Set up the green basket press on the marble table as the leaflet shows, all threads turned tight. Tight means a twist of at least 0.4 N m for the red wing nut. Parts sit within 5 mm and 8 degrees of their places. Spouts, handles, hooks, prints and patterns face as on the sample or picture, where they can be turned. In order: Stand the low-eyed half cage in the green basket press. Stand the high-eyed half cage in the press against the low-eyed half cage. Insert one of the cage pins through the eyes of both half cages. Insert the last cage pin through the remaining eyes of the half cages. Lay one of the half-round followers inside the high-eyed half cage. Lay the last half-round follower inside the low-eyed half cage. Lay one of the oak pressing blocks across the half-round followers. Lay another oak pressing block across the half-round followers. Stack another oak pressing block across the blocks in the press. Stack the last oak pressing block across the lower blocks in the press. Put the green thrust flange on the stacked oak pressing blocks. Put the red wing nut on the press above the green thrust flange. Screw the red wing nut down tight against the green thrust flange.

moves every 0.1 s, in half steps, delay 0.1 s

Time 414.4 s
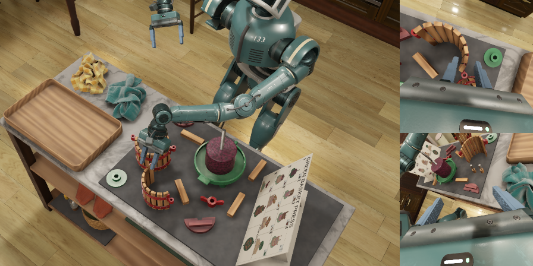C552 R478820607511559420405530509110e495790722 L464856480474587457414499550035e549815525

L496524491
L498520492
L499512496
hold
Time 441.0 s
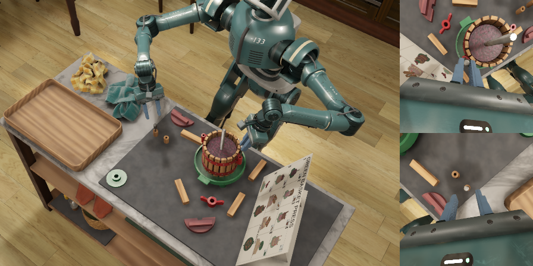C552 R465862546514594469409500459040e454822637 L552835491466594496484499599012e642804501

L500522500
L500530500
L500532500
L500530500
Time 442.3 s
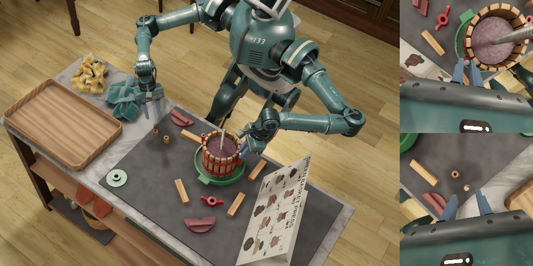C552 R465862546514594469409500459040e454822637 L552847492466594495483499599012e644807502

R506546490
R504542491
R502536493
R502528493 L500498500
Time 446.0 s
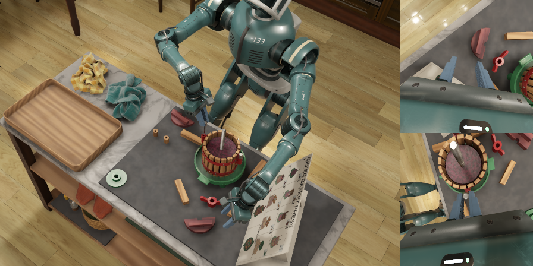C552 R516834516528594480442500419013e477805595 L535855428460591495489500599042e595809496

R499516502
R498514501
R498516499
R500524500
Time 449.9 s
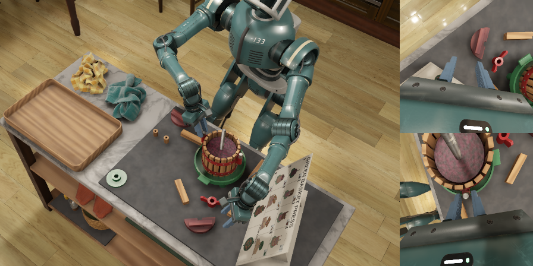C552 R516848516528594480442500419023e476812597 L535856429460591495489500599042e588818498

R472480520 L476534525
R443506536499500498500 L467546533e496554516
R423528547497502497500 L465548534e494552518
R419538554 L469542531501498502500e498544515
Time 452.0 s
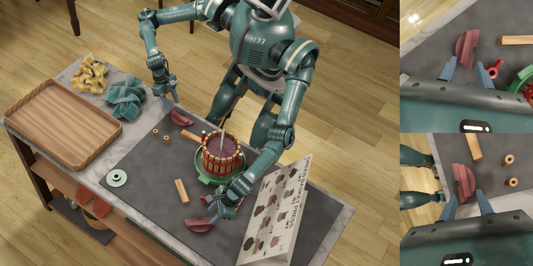C552 R485871568532591475438500421043e454827656 L524872438459591496489500599042e585833503

L484538496
L489534497
L491528498
L496516499
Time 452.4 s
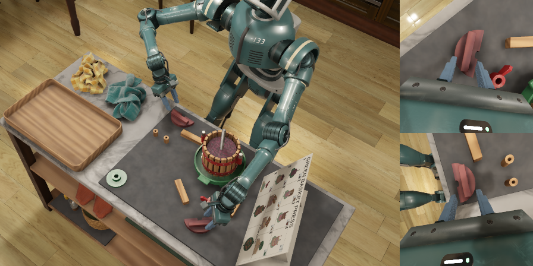C552 R485871568532591475438500421043e454827656 L521879437460591496489500599042e582830504

hold
hold
L500500500500500500460
L500500500500500500460
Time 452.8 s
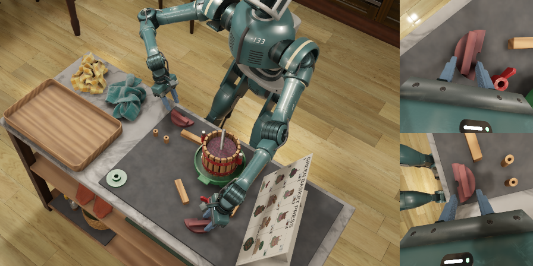C552 R485871568532591475438500421043e454827656 L520882437460591495489500599037e581830504

L500500500500500500463
hold
hold
hold
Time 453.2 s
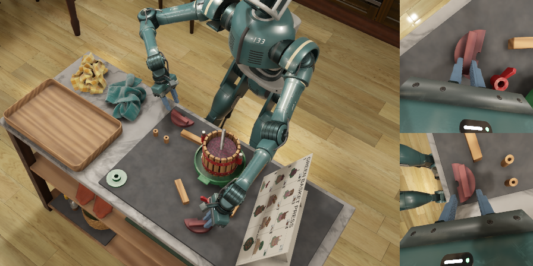C552 R485871568532591475438500421043e454827656 L520882437460591495489500599016e581830504

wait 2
L500480500
L500458500500496500500
L499432498501484502500
L502416499501472502500
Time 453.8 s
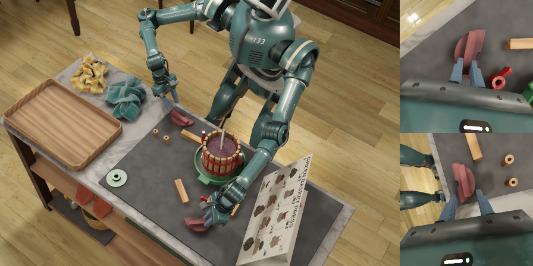C552 R485871568532591475438500421043e454827656 L520875437460591494487500599016e583830503

L502404501500466500500e510502497
R498500501 L502402501500464500500e503490495
L500400500500462500500e503472489
R500500500 L502400499500462500500e506458484
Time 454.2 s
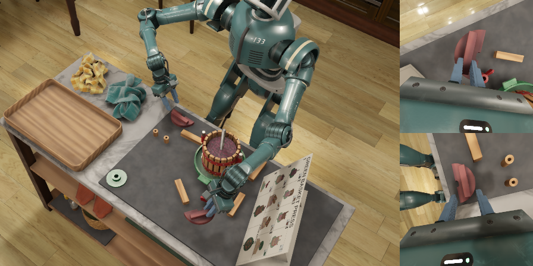C552 R484871568532591475438500421043e454827656 L521855437463591484461500592016e585828502

L502398501500464500500e504448484
L503400503500464500500e503444487
L504406507500464500500e501444489
L505412511500462500500e502446493
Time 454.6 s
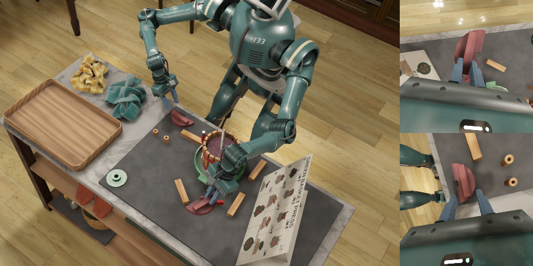C552 R484871568532591475438500421043e454827656 L522833438469592474437500578016e585816499

L510422522501462502500e504458493
L511434534501464502500e513466493
L513450548500464500500e525472492
L517460558500462500500e529480492
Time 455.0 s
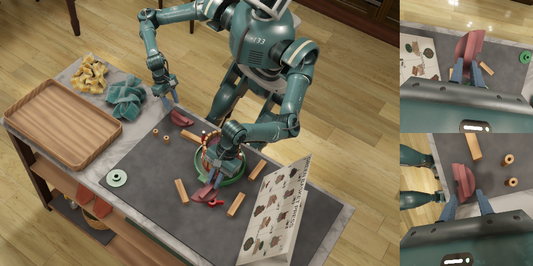C552 R484871568532591475439500421043e454827656 L524817444477591467418500557016e589808497

L519474572500462500500e531484492
L520486584500464500500e533484491
Re500500500 L524494591500464500500e533482493
L525496595501464502500e534470495
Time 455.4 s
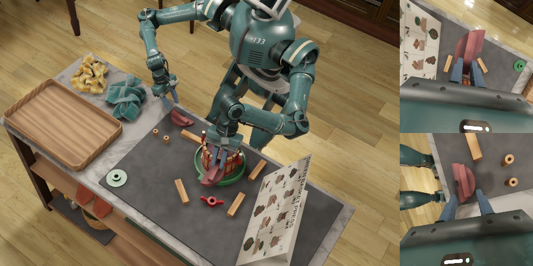C552 R484871568532591475439500421043e454827656 L528812461487591461405500532016e596804495

L523498597502464501500e532446498
L523498597502462501500e530430503
L523498597502462499500e519426508
L525502597502464499500e507432513
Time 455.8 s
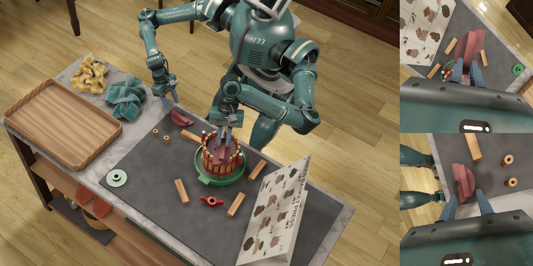C552 R484871568532591475438500421043e454827656 L533812482498591459400500504016e602791496

L523500597500464500500e500432516
L524500599500462500500e492438519
L523502597502462501500e485444521
L522506593502464501500e484442525
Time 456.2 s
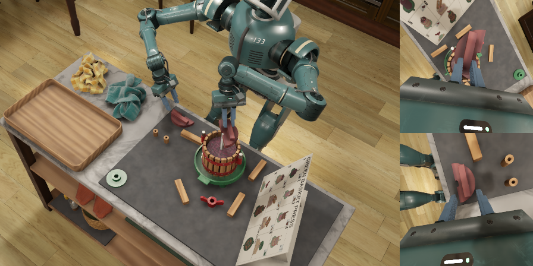C552 R484871568532591475439500421043e454827656 L539812503510591460403500475016e601777500

L518516586502464499500e482442527
L516530576500462500500e480450528
L511550559501462502500e480462526
L508566537502464501500e479472522
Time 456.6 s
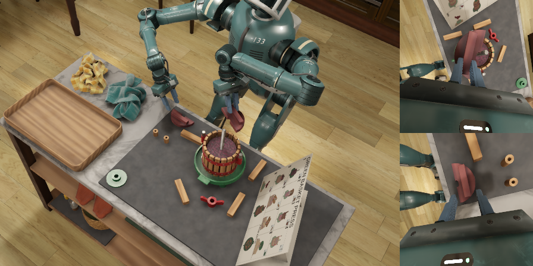C552 R484871568532591475438500421043e454827656 L543818521521591464414500449016e596766506

L497572511502464499500e475480517
L484570488500464500500e469498508
L476556471501468502500e470518497
L472542466501474502500e476522494
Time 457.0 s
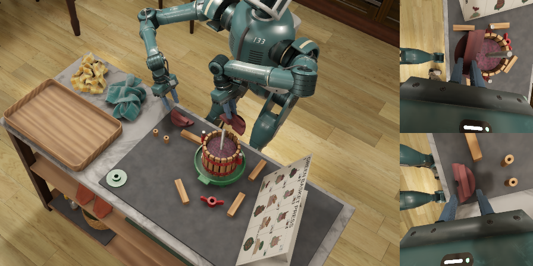C552 R484871568532591475438500421043e454827656 L542833522530591472431501427016e590766507

L477528469498480501500
L484516477498488501500
L491506488500494500500
hold
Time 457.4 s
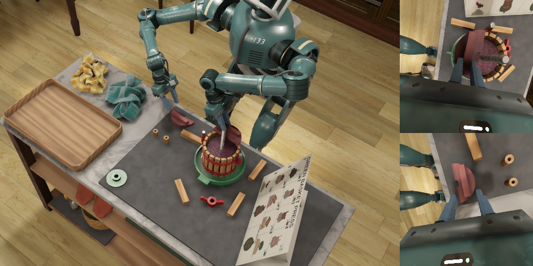C552 R484871568532591475438500421043e454827656 L537838516533591476441500419016e587769507

hold
hold
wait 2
L501498502
hold
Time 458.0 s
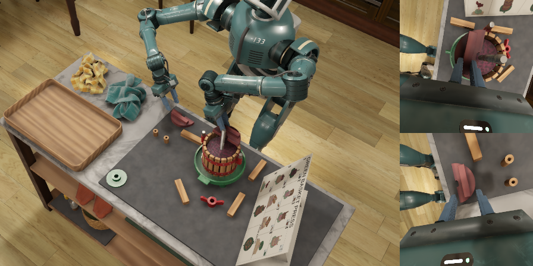C552 R484871568532591475438500421043e454827656 L537839516533591477442500418016e587769507

hold
hold
L494504491
L489510482502498499500
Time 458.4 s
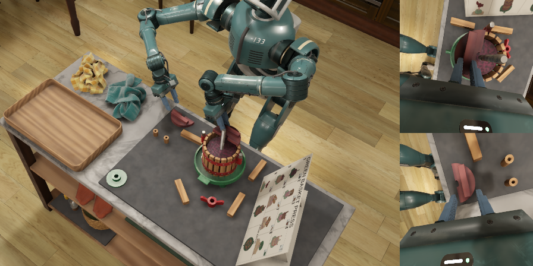C552 R484871568532591475438500421043e454827656 L537839515533591477442500418016e587769507

L489514482
L491516488
L495518495500500500500
L498518499
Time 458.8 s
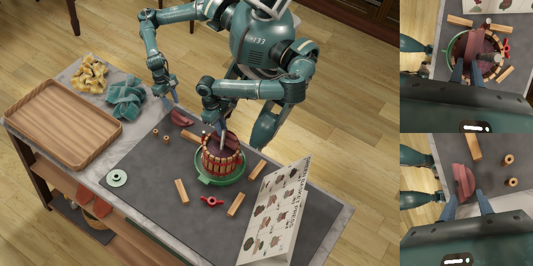C552 R484871568532591475438500421043e454827656 L535842513534592478443501418016e585772506

L500522500
L500526500
L500522500
L500516500
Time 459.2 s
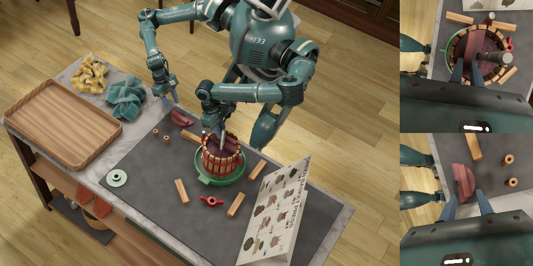C552 R484871568532591475438500421043e454827656 L535847512534592478443502418016e584773505

L500508500
hold
hold
R505518497 L500500500502500499510
R511538493 L500500500502500499507
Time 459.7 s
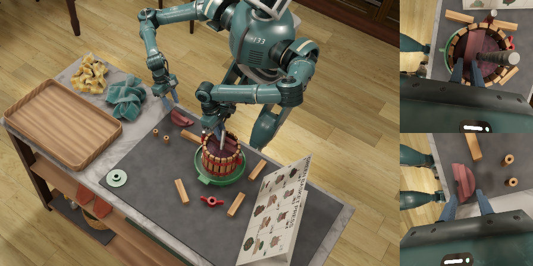C552 R484871568532591475438500421043e454827656 L535849512534592478443501418016e584774505

R513544493 L500500500500500500500
R513542493
R509536494
R507530494 L500498500
